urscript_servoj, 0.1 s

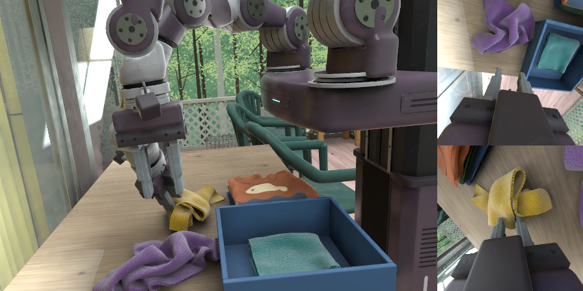R joints -35 73 3 79 -18 55 -105, 384 -29 53, -23 -48 -85, 36 76 -53, 26. L joints 8 39 -6 131 -2 20 -98, 368 234 190, -6 0 -100, -100 3 6, 36. Torso joints 800. Base. Camera 307 716 373, -5 -96 -26, -99 8 -8
servoj([-0.6187, 1.2810, 0.0561, 1.3702, -0.3202, 0.9628, -1.8252]) # right
rq_move(184) # right
servoj([0.1373, 0.6785, -0.1113, 2.2903, -0.0324, 0.3433, -1.7110]) # left
rq_move(158) # left
set_torso([0.800])
set_base([0.000, 0.000, 0.0000])

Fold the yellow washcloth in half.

servoj([-0.6191, 1.2771, 0.0583, 1.3745, -0.3191, 0.9528, -1.8244]) # right
rq_move(200) # right
